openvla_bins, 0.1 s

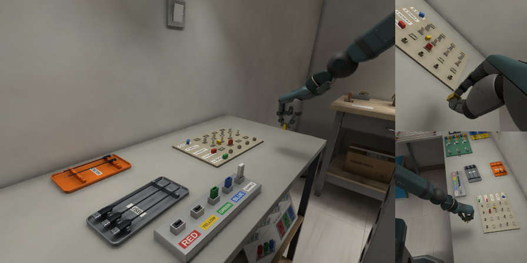R 303 -28 764, -6 93 36, -71 -30 64, 0, tips 15 36 123, 16 56 125, 6 44 65. Base. Camera 328, 5 -94 -35

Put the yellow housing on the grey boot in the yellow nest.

128 128 128 128 128 128 1 128 128 128 128 128 128 128 128 128 134 128 128
